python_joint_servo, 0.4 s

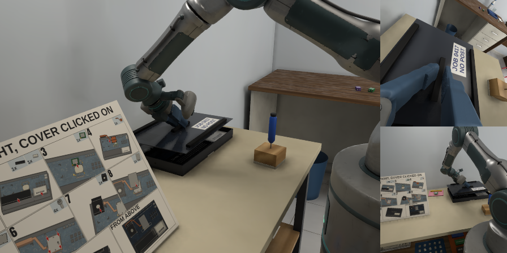R joints -12 54 82 -49 72 -57, 645 -54 91, -7 -75 -66, -99 -5 16, 12. Torso joints 161. Base. Camera 54 812 471, 51 -79 -35, -84 -54 -1
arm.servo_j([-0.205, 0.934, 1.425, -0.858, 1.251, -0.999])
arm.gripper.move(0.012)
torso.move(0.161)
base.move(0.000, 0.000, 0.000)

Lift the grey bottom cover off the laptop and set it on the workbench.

arm.servo_j([-0.228, 0.859, 1.413, -0.692, 1.363, -0.952])
arm.gripper.move(0.000)
